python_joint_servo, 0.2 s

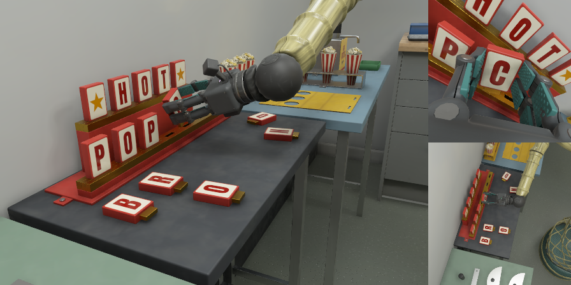R joints 97 9 65 105 16 77 91, 810 203 107, 93 17 -32, 28 -90 33, 49. Torso joints 604. Camera 254 782 320, 59 -73 -35, -78 -62 -2
arm.servo_j([1.698, 0.164, 1.136, 1.831, 0.272, 1.336, 1.592])
arm.gripper.move(0.049)
torso.move(0.604)

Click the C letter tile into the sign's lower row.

arm.servo_j([1.636, 0.175, 1.166, 1.806, 0.168, 1.349, 1.724])
arm.gripper.move(0.039)
